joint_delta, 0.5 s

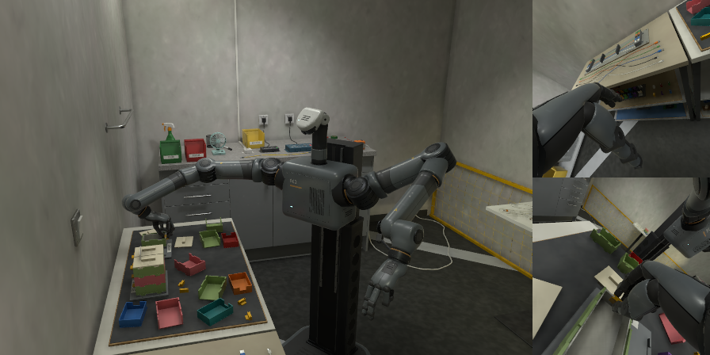R joints 66 75 -88 49 124 -115 -162, 423 -572 889, -11 8 -99, -84 53 14, 8, tips 17 34 124, 25 60 124, 6 58 125, -14 43 56. L joints 51 136 -74 134 101 -23 10, 421 467 975, 0 0 -100, -100 9 0, 96, tips 17 13 122, 29 -106 123, 6 -107 125, -13 -40 67. Torso joints 622. Base. Camera 1412 898 1681, -72 -63 -29, -65 76 -1

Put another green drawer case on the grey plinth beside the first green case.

R500500500500500500500515t500493499i500507500m500508500r500497509 Lt500500500r500500500 B500500500
